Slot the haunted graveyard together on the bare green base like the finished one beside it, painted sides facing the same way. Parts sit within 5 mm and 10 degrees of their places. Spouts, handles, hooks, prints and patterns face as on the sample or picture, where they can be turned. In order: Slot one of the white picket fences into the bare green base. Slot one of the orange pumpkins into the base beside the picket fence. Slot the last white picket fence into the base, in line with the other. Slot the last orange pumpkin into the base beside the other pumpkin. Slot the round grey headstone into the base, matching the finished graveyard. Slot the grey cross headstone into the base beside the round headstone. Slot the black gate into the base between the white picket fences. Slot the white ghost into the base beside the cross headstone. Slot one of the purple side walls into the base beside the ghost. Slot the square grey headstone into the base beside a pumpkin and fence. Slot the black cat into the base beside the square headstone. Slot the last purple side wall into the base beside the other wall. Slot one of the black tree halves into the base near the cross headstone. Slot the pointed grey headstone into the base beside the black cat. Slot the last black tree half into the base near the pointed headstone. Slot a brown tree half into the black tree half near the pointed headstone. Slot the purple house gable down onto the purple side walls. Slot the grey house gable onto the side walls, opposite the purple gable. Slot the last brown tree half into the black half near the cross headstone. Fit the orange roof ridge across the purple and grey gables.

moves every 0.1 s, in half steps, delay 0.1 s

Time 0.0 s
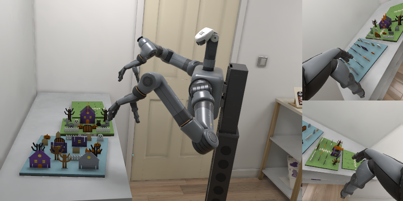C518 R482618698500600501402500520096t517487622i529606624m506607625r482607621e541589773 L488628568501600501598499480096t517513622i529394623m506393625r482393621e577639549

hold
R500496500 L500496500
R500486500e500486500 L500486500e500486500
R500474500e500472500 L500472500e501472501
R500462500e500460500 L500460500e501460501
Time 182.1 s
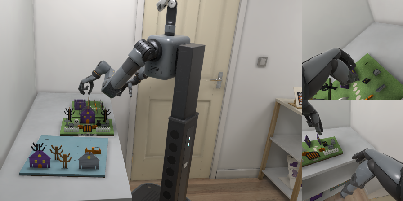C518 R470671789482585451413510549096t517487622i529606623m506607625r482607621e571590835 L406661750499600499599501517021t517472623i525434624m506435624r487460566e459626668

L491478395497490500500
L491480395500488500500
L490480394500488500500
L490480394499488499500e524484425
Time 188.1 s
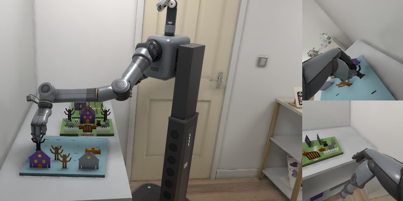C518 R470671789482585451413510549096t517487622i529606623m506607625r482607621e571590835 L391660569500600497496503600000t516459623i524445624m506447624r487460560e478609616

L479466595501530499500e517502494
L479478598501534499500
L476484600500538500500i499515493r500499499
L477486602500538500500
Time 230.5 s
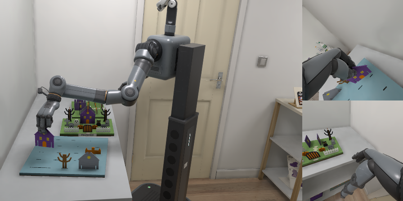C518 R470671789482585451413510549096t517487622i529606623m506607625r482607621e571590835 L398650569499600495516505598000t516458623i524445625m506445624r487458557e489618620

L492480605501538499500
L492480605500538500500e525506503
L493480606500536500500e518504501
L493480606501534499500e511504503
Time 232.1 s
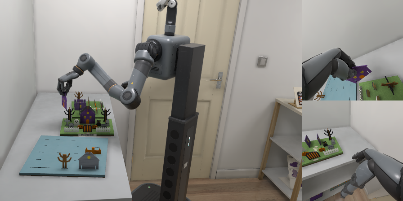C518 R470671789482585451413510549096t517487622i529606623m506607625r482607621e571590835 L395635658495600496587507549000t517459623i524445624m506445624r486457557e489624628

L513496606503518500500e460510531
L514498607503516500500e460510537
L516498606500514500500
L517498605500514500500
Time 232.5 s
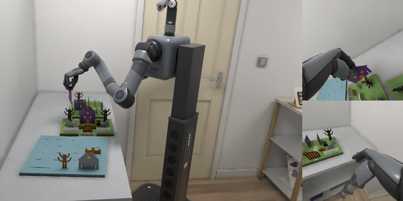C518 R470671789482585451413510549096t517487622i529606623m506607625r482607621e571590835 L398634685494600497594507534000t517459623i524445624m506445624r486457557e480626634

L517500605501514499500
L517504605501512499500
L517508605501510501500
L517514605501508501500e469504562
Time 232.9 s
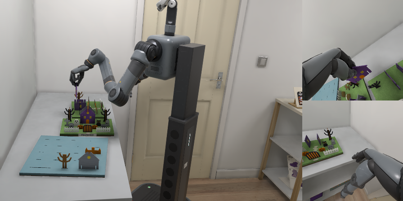C518 R470671789482585451413510549096t517487622i529606623m506607625r482607621e571590835 L401634705494600498596507526000t517459623i524445624m506445624r486457557e471628646

L519524603501508499500e473502561
L517534596501506499500
L513546575
L509554551500502500500
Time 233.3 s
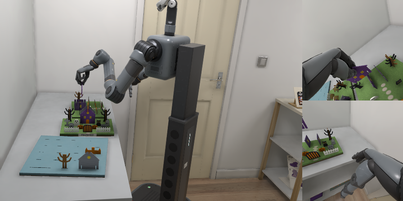C518 R470671789482585451413510549096t517487622i529606623m506607625r482607621e571590835 L405639730494600498598507520000t517459623i524445624m506445624r486457557e466629660

L506546525
L501532507
L499516499
hold
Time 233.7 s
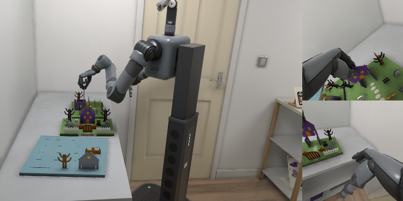C518 R470671789482585451413510549096t517487622i529606623m506607625r482607621e571590835 L407649738494600498598507519000t517459623i524445624m506445624r486457557e467630664

hold
L500500500
L503504500501498499500
L503508500503496497500
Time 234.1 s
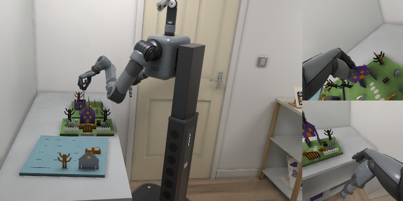C518 R470671789482585451413510549096t517487622i529606623m506607625r482607621e571590835 L406650738494600498598507519000t517459623i524445624m506445624r486457557e467631664

L500508500
L500508500
L500510500
L500510500
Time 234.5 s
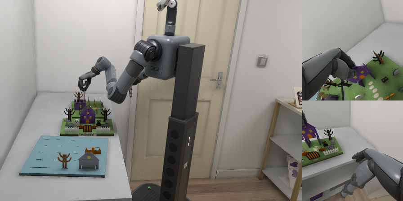C518 R470671789482585451413510549096t517487622i529606623m506607625r482607621e571590835 L407652738495600499598505521000t517459623i524445624m506445624r486457557e468631664

L500510500
L500512500
L500514500
L500514500
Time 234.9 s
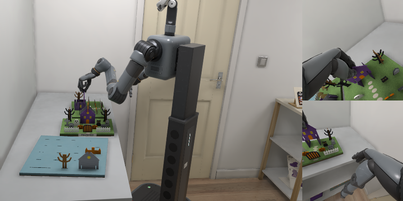C518 R470671789482585451413510549096t517487622i529606623m506607625r482607621e571590835 L407654738495600499598505521000t517459623i524445624m506446624r486457557e469631663

L500516500
L501516501
L503516500
L500516500
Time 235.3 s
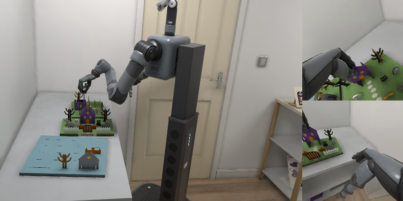C518 R470671789482585451413510549096t517487622i529606623m506607625r482607621e571590835 L407656738495600499598505521000t516459623i524445624m506446624r486457557e469632663

L499516499
L500516500
L500516500
L500516500e499498493
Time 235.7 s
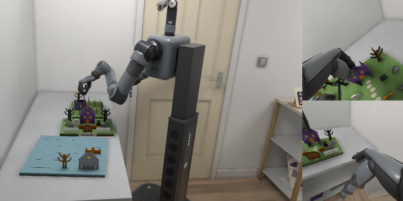C518 R470671789482585451413510549096t517487622i529606623m506607625r482607621e571590835 L407658738495600499598505521000t516459623i524445624m506446624r486457557e470632663

L500518500
L500520500500500500500
L500524497
L501526496
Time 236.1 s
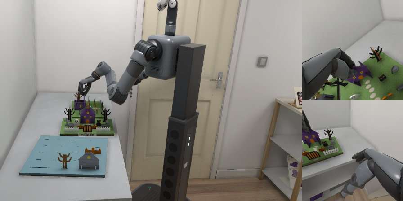C518 R470671789482585451413510549096t517487622i529606623m506607625r482607621e571590835 L407659738494600500598506521000t517458623i524445624m506446624r486457557e470632662

L500530494t504472486i499514494
L500534494
L499528496
L500520497
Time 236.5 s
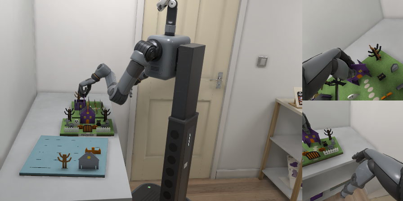C518 R470671789482585451414510549096t517487622i529606623m506607625r482607621e571590835 L407663738494600500598506521000t516458623i524445624m506445624r486457557e471632662

L501520496
L503520494
L501518496
L499516496
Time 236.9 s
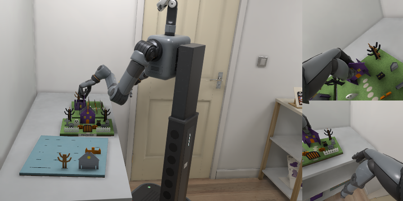C518 R470671789482585451413510549096t517487622i529606623m506607625r482607621e571590835 L407665738494600500598506521000t517458623i524444624m506445624r486457557e471632662

hold
L501512496
L501510496
hold
hold
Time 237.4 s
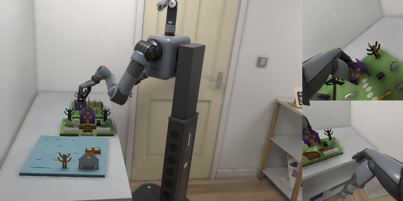C518 R470671789482585451413510549096t517487622i529606623m506607625r482607621e571590835 L407666738494600500598506521000t517458623i524444625m506445624r486457557e471632662

hold
hold
hold
hold
hold
hold
hold
hold
Lt505473487m500514492
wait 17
Lt503473487
hold
hold
hold
hold
hold
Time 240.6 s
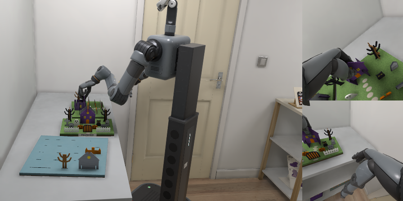C518 R470671789482585451413510549096t517487622i529606623m506607625r482607621e571590835 L407666738494600500598506521000t517458623i524444624m506445624r486457557e471632662

hold
hold
hold
hold
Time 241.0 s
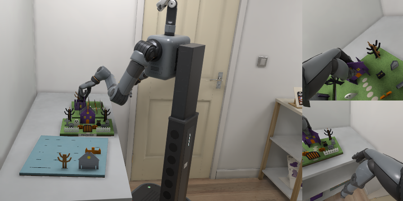C518 R470671789482585451413510549096t517487622i529606623m506607625r482607621e571590835 L407667738494600500598506521000t516458623i524444624m506445624r486457557e472632661

Lt504476489i499514495m500513493
L501498499t502489496i499506498m500506497
L501496499t500501500i500500499m500500499
Li500499500m500499500
L500494500t500501500i500499500m500499500
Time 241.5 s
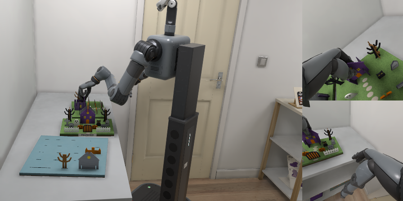C518 R470671789482585451413511549096t517487622i529606623m506607625r482607621e571590835 L407667738494600500598506521000t517459623i524443625m506444625r486457557e472632661

L500492500t500501500i500498500m500498500
L500488500t500503500i500496500m500496500
L500484500t500512500i501491500m500491500r500502504
L500478500t500511500i501493500m500493500r500501505
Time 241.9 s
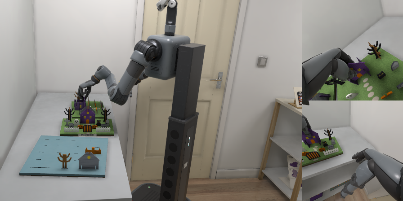C518 R470671789482585451413510549096t517487622i529606623m506607625r482607621e571590835 L407665737494600500598506521004t516461624i525441625m506442625r486457557e471632661

L500474500t500508500i500496500r500501505
L501472499r500501505
L503472500r500501505
L500472500r500501504
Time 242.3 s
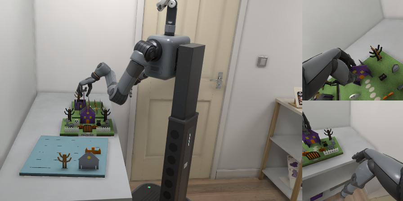C518 R470671789482585451413510549096t517487622i529606623m506607625r482607621e571590835 L407660738494600500598506521021t516472624i525434625m506435625r487459563e471632662

L499470501e487494504
L500472500
L499474499
L490480496
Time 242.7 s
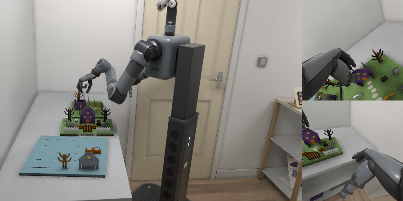C518 R470671789482585451413510549096t517487622i529606623m506607625r482607621e571590835 L407654738494600500598506521021t516472624i525434625m506435625r487460567e469631663

L480488494
L477496494
L480500494
hold
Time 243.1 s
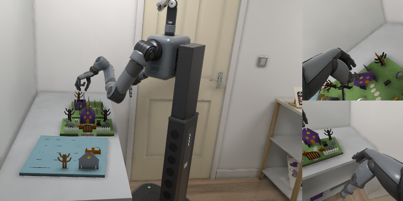C518 R470671789482585451413510549096t517487622i529606623m506607625r482607621e571590835 L404651737494600499598506521021t516472624i525434625m506435625r487460567e467630663

L497500497
hold
L500500500
hold
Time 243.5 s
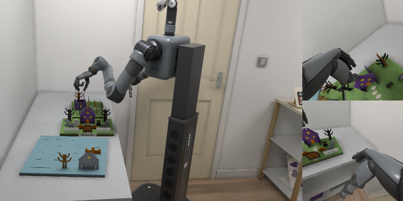C518 R470671789482585451413510549096t517487622i529606623m506607625r482607621e571590835 L402651736494600499598506521021t516472624i525434625m506435625r487460567e467630663

L500504500
L500508500
L500512500
L500512500
